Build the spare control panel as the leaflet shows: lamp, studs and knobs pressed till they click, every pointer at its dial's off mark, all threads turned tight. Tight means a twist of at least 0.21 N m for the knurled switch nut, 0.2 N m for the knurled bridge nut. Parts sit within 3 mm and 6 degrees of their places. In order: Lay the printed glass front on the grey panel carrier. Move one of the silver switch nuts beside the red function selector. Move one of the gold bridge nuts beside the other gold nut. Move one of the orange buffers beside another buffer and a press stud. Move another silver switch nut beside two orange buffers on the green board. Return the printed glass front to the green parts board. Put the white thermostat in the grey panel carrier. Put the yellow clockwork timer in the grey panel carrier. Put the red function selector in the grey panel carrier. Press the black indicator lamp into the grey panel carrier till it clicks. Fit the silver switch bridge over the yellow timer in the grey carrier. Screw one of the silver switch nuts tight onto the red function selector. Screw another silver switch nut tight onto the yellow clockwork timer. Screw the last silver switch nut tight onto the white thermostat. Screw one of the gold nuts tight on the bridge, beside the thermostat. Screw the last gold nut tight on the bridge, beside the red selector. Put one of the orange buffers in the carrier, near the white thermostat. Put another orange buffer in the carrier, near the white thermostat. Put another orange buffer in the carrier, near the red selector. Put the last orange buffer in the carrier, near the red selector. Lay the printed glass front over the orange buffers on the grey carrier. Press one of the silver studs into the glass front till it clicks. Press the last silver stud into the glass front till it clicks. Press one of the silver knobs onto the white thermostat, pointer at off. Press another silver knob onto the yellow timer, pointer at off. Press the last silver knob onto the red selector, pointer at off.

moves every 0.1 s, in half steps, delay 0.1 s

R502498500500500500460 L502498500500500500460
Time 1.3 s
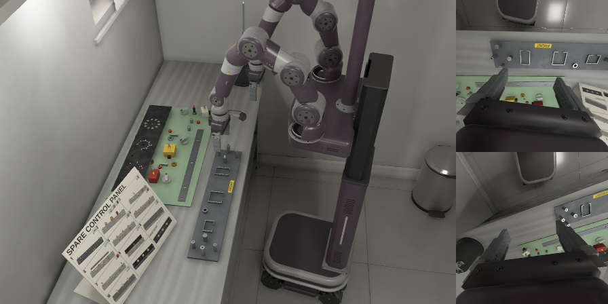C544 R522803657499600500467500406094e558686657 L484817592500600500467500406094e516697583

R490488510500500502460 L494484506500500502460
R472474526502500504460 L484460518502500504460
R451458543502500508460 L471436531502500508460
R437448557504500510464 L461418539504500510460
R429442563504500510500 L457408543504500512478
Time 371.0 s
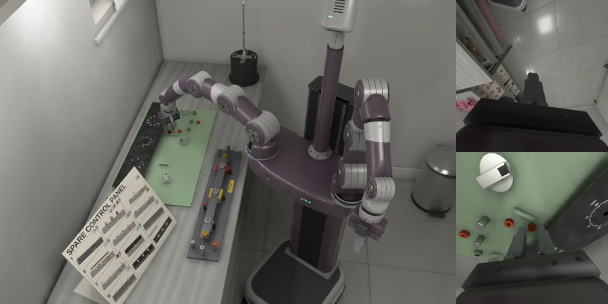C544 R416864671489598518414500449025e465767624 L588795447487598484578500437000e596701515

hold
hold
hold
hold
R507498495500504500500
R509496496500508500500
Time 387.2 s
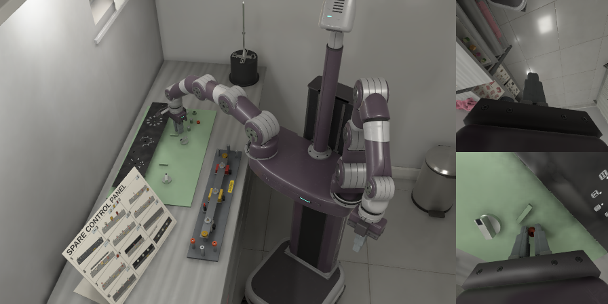C544 R428869672500600500434500576015e469774630 L588795447487598484578500437000e596701515

hold
hold
R502488499
R503474497500502500500
R517454487500510500500
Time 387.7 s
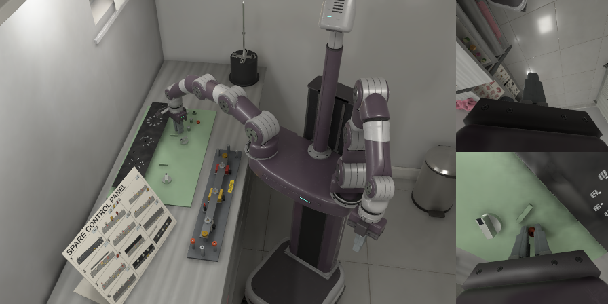C544 R428867672500600500435500576015e469772630 L588795447487598484578500437000e596701515

R537444473500522500500
R566452453500540500500
R589472436499556498500
R601484427499562498500
R603486427499564498500
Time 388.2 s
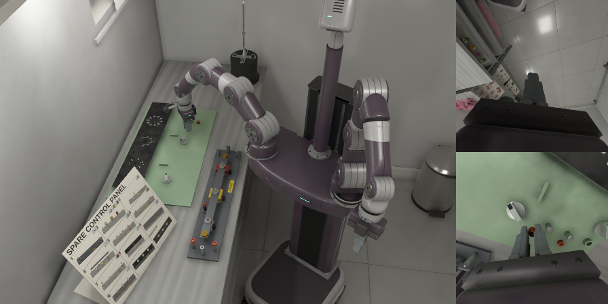C544 R445858660499600501467499595015e477749625 L588795447487598484578500437000e596701515

R602486425497564499500
R602488425497564499500
R603488427499564498500
R603488427499564498500
R601486427499564498500
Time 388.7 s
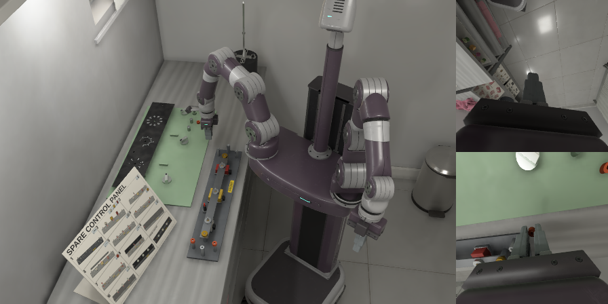C544 R471855642499600501524499597015e490735618 L588795447487598483578500437000e596701515

R601486427499564498500
R601488427499564498500
R595490429497560499500
R577494443497550499500
R553500460499536496500e530494484 Le502500499
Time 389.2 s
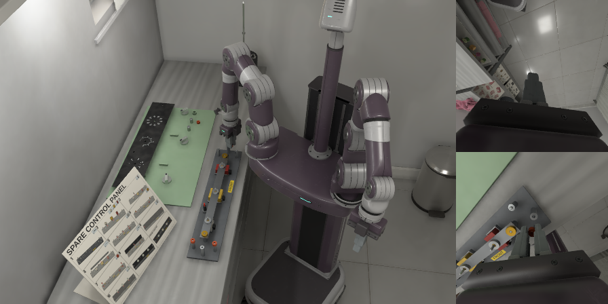C544 R495852625499600500570500572015e503727612 L588795447487598484578500437000e596701515

R528502479499518498500e517502487
R510502492499506498500
hold
hold
hold
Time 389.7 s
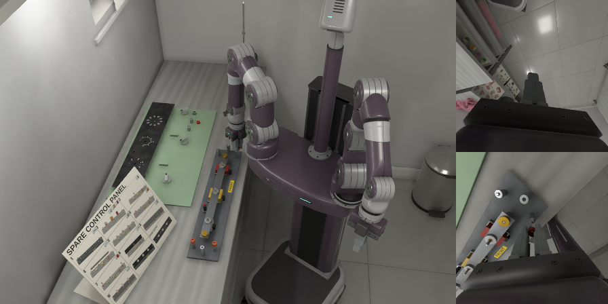C544 R499853622501600500575500566015e505727610 L588795447487598484578500437000e596701515

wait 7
R495498510
R490498519
R492498514
R496498506
hold
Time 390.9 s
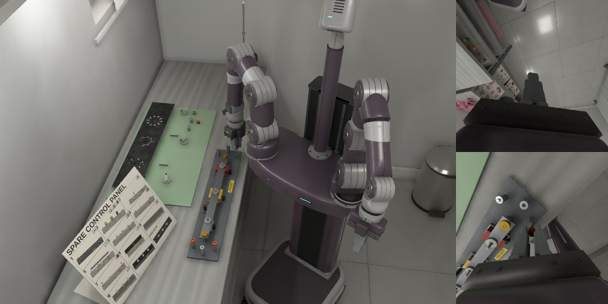C544 R498852625501600500575500566015e505727611 L588795447487598484578500437000e596701515

hold
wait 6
R500502500
hold
R499506498
R499508498
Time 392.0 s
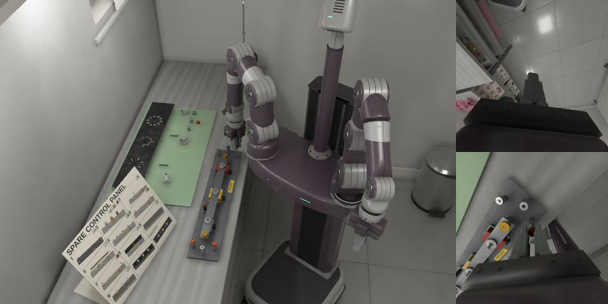C544 R498853625501600500575500566015e504728611 L588795447487598484578500437000e596701515

R499510498
R500508500
R500508500e501510497 Le500498500
R499508498e501510497
R499506498e500508500
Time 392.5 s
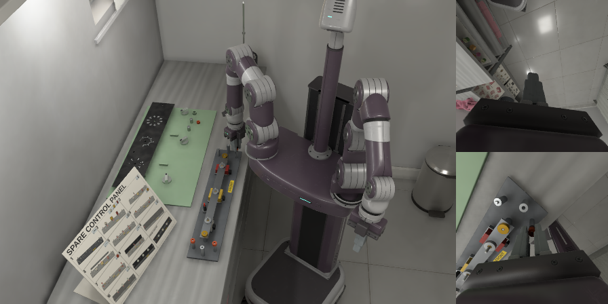C544 R498856625501600500575500566015e504731612 L588795447487598484578500437000e596701515

R500504496e500504500
R503502497e504504499
R504502499e506504493 Le501500502
R502502499e505506496
R501502502e502506495 Le500498500
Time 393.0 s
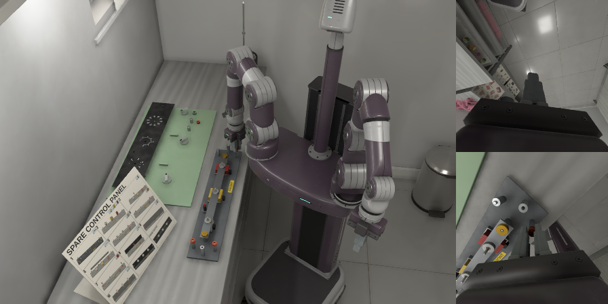C544 R498857625500600500575500566014e505732611 L588795447487598484578500437000e596701515

R498502501
R497502499
R500502496
R502502495
R501504497
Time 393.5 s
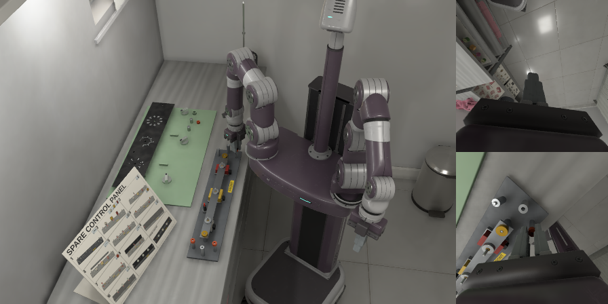C544 R498857625500600500575500566015e505732611 L588795447487598484578500437000e596701515

R500506500
R500506500
hold
hold
R500500500
hold
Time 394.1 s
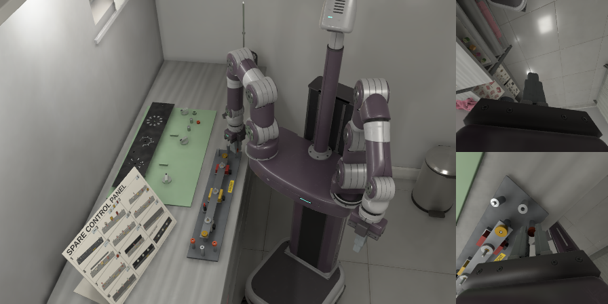C544 R498858625500600500575500566017e505733611 L588795447487598484578500437000e596701515

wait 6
R500498500500500500513
hold
hold
R499500498
R499498498
R499490498
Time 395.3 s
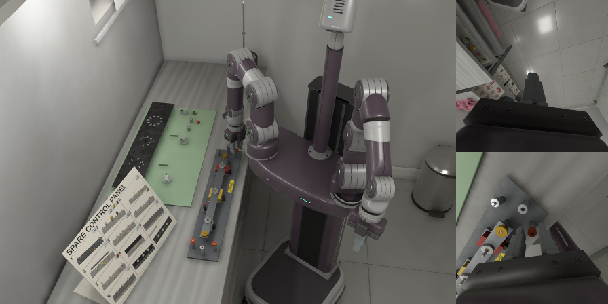C544 R498858625501600500575500566030e504733611 L588795447487598484578500437000e596701515

R499480498501496502500
R488466492500474500500
R476456483499448498500
R466454479499424496500
R461458472497410497500
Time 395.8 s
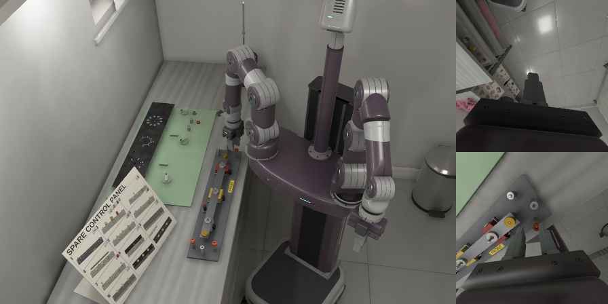C544 R493849623501600500550499586030e504726604 L588795447487598484578500437000e596701515

R458460469497406497500
R457460465499404496500
R458460463499404496500e485468461 Le500500500
R458460458499404496500
R459460454499404496500e490468463 Le500500500
